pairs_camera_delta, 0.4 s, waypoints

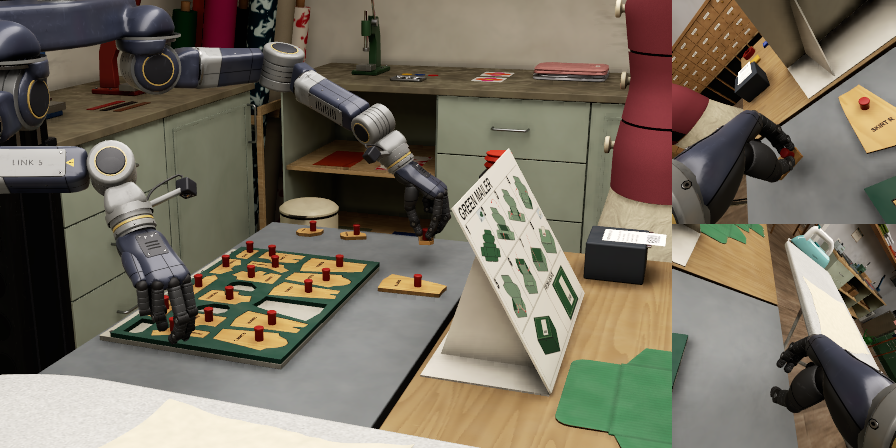R -229 143 1267, 1 96 29, 63 22 -74, 30, tips 15 24 124, 24 69 125, 6 69 125, -10 40 66, -22 39 60. L 180 13 1834, 2 96 29, -94 -8 33, 7, tips 15 -34 124, 24 -55 126, 6 -58 125, -10 -41 63, -21 -39 57. Base. Camera 612, -1 -96 -29

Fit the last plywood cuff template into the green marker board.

R: position x=+0 y=+0 z=+0 grip=+1 thumb thumb_x=+0 thumb_y=+0 thumb_z=+0 index index_x=+0 index_y=+0 index_z=+0 middle middle_x=+0 middle_y=+0 middle_z=+0 ring ring_x=+0 ring_y=+0 ring_z=+0 little little_x=+0 little_y=+0 little_z=+0 | L: position x=-125 y=+22 z=-87 rotation rx=-0.1 ry=+3.9 rz=+1.9 grip=-7 thumb thumb_x=+0 thumb_y=-3 thumb_z=+0 index index_x=+0 index_y=+2 index_z=+0 middle middle_x=+0 middle_y=+1 middle_z=-1 ring ring_x=+0 ring_y=+0 ring_z=+0 little little_x=+0 little_y=+0 little_z=+0 | base forward=+0 left=+0 turn_left=+0.0
